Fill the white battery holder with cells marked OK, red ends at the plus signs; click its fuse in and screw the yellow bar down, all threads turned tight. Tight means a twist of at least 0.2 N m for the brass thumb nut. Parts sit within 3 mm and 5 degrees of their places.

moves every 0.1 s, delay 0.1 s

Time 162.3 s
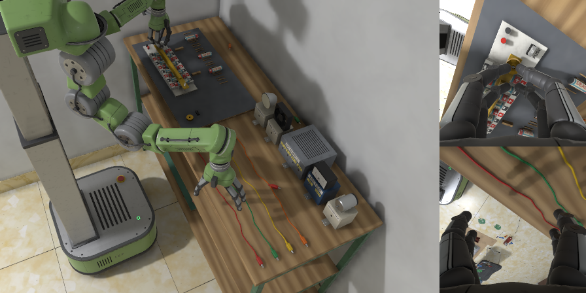C552 R520777420506599490592491461126t518426647i518574647m482574647r482426647e451743455 L455782616499600501557500582006t518512647i518490646m482489647r482511646e397732569

L490510495499565500500i500494504e491506493
L489510498498565500500e492506495
L489510500498565500500t500497498e493506496
L489510502498565500500e494506497
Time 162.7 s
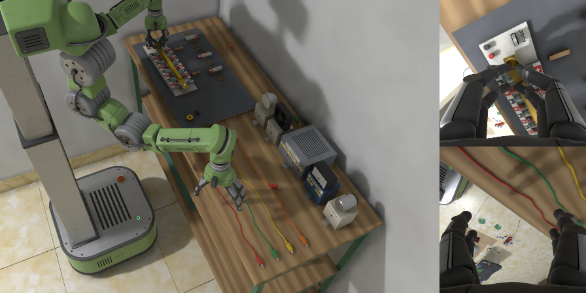C552 R520777420506599490592491461126t518426647i518574647m482574647r482426647e451743455 L453782615499600502600501506006t518511647i518489646m482489647r482511646e394733566

L490510505498565501500t501497499i500494505e495504499
L491510507498565501500e497502500
L493510507498561501500t501497499e499501502
L495511505498540501500i500493504
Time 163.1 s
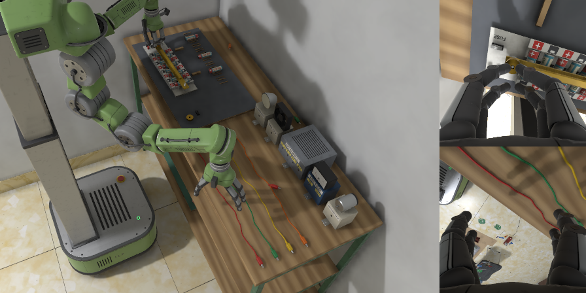C552 R520777420506599490592491461126t518426647i518574647m482574647r482426647e451743455 L449782616500600502559502419006t518511647i518489647m482489647r482511646e392734566

L497511502498517501500
Li500492504
hold
L499510500
